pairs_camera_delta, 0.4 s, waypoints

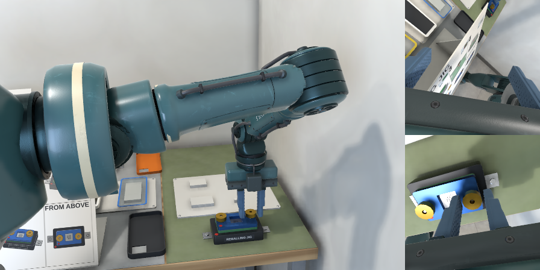R 113 178 972, 4 93 37, 100 -7 5, 32. L -472 -87 875, 76 59 28, 41 -10 -91, 110. Base. Camera 1435, -4 -93 -37

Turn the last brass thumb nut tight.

R: position x=+0 y=+0 z=+0 rotation rx=-2.1 ry=-47.1 rz=-18.8
